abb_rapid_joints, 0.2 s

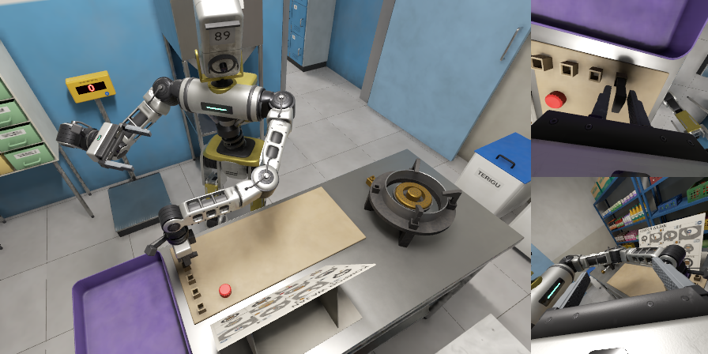R joints 45 36 -10 105 -57 80 -22, 410 -118 402, -6 99 -10, 96 3 -28, 110. L joints 71 5 -74 58 -113 91 2, 534 20 77, 0 -1 -100, -74 -67 0, 30. Torso joints 471. Base. Camera 941 403 946, -68 -19 -71, -26 97 -1
T_ROB_R: MoveAbsJ [44.5,36.3,-9.8,104.9,-56.9,79.8,-22.5], vmax, fine, tool0;
T_ROB_R: g_MoveTo 110.0;
T_ROB_L: MoveAbsJ [71.4,5.2,-74.0,58.2,-113.1,91.4,2.2], vmax, fine, tool0;
T_ROB_L: g_MoveTo 29.6;
Set_torso [470.8];
Set_base [0.0,0.0,0.0];

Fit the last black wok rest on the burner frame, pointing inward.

T_ROB_L: g_MoveTo 0.0;
Set_base [0.0,0.1,0.0];
